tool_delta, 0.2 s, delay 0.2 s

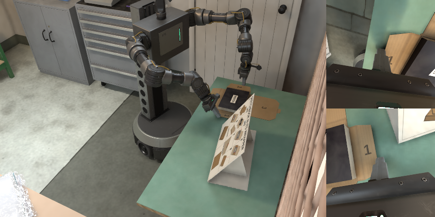R 250 1280 1424, 52 82 -24, -41 -1 -91, 0. L 460 1283 1733, 1 100 1, -41 1 -91, 0. Base. Camera 2062, -4 65 76, 100 6 0

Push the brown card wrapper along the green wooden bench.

R477497484501500500500 L471502499499499500500 B500500500
